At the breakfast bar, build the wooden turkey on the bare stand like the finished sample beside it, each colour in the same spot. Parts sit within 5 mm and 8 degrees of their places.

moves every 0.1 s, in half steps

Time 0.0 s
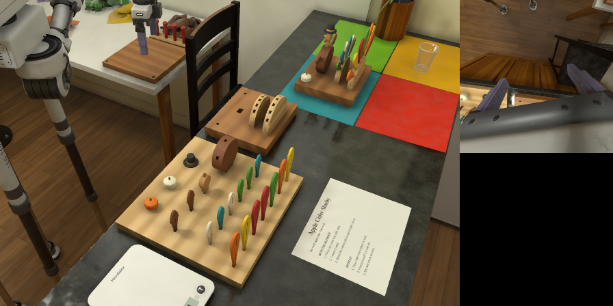C544 R441662537500600501511499599110e375640587

hold
B504502500
B513508500
B526517500
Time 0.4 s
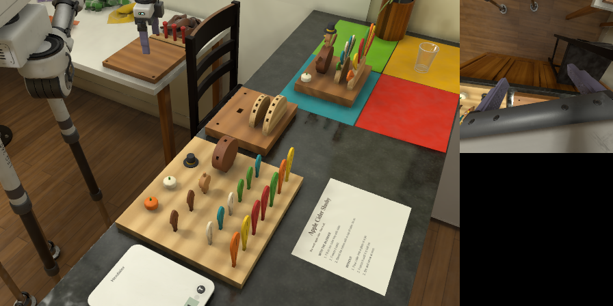C544 R444661538501600501511499599110e378640588

B538525500
B547530500
B551532500
B551531500
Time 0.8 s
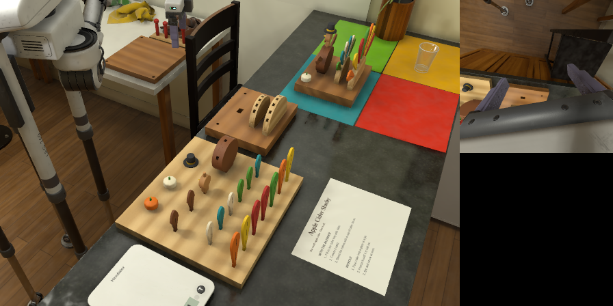C544 R465662549500600501511499599110e397640598

B547529499
B539524499
B528518500
B514509500
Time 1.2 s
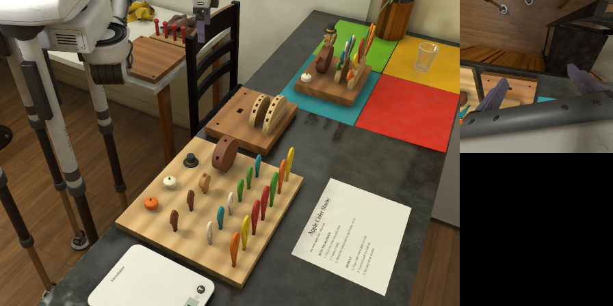C544 R482662557500600501511499599110e415640606

hold
hold
hold
hold
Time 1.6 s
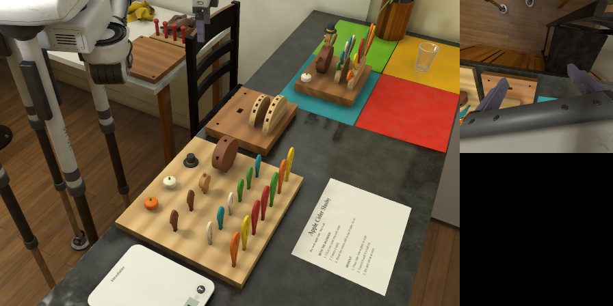C544 R481662556500600501511499599110e416640607

hold
hold
R500498498500500500460
R503496487500500500460
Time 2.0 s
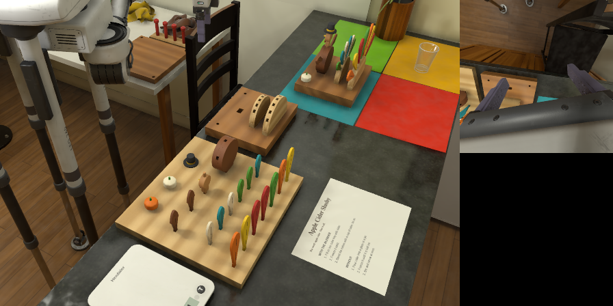C544 R481662556500600501511499599110e416640607

R509492469500498500460
R514496437500492500500
R520502411500484500460e568472482
R523508398500474500472e590482479
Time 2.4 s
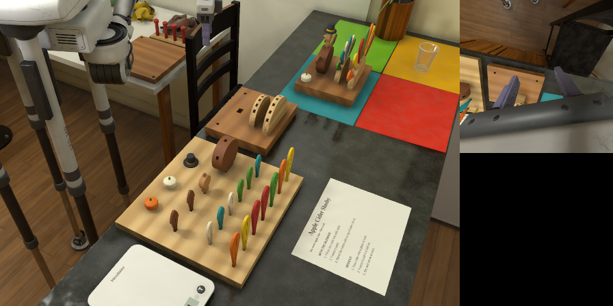C544 R485661542500600501503499600058e424635604

R525512396500468500500e601492476
R521514398498464500500e594488470
R519514405498462500500e584486466
R516514412500460500500e575484462
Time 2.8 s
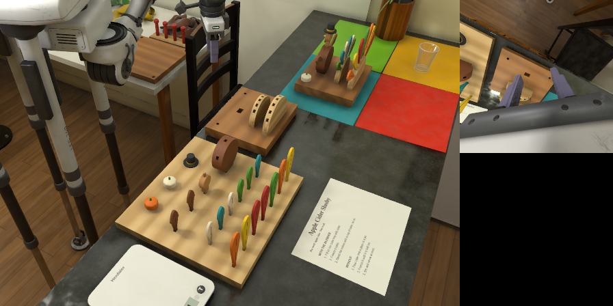C544 R488664521500600501476499597052e443632597

R517512416500460500500e562474457
R516512420500462500500e561480455
R516512420498462500500e569496455
R516514420498462499500e579510452
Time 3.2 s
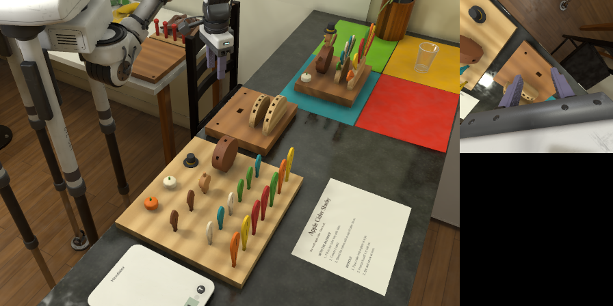C544 R492667504500600501450499587052e458628587

R516514420500460498500e580514448
R515516416500462500500e580516440
R517516414500462500500e580520432
R517516408500462500500e573512425
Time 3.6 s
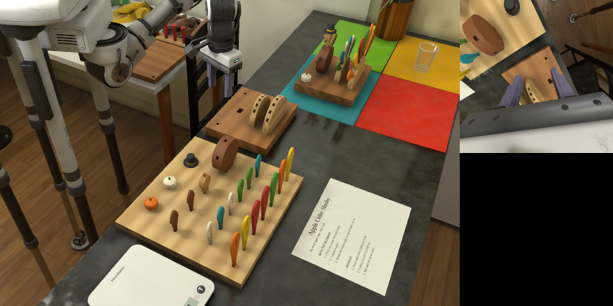C544 R495670486500600501428499570052e475631574

R518518403500462500500e567510418
R519520397500464498500e561510412
R521524396498468499500e553508409
R518528403498480500500e553526411
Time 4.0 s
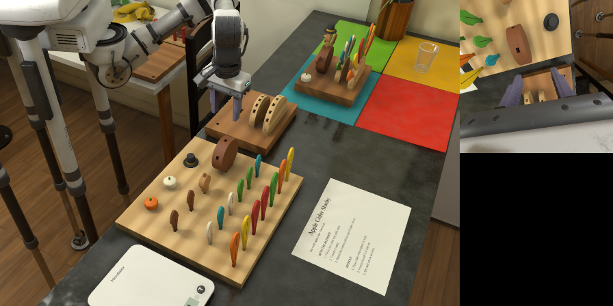C544 R499674465500600500414500550052e487633556

R516532418500490500500e545530421
R512532446
R506526474
R501514494
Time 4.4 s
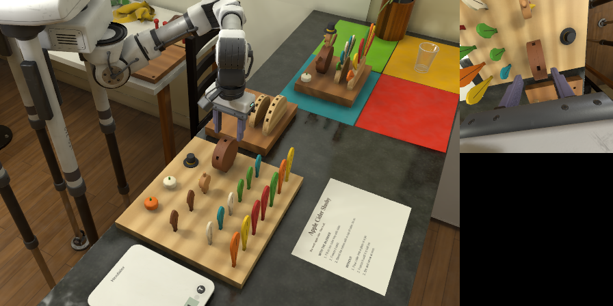C544 R500680455500600501412499548052e494638544

R500506500
hold
hold
R495514497500500498500
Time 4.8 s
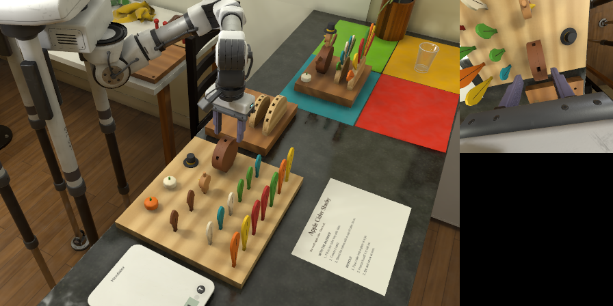C544 R500681455500600500412500548052e494638544

R489532496
R489544496500500498500
R491546498
R496542501
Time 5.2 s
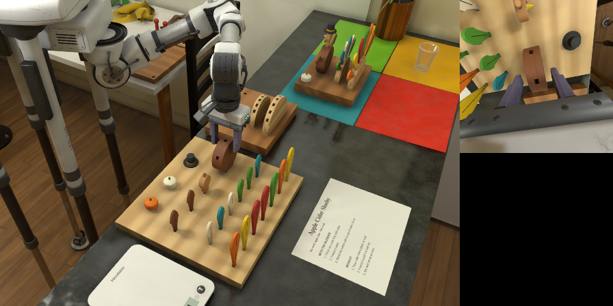C544 R498690454501600500412501548052e495641544

R498536500
R500522500
hold
hold
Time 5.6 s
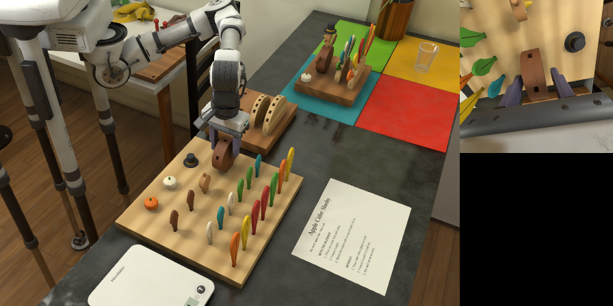C544 R498694454501600500412501548052e496643545

R500498500500502500460
R500498500500502500460
R500500500500500500460
R500500500500500500460
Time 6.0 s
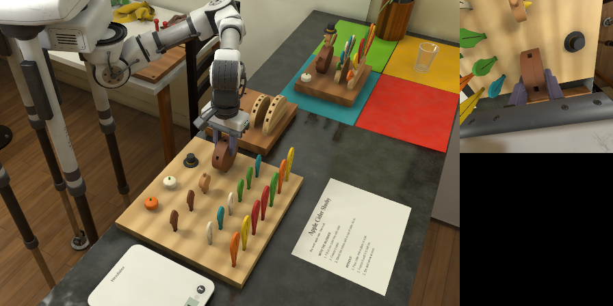C544 R498693454501600500413501549029e496643545

R500500500500500500469
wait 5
R500486500
R500472502
R503458514
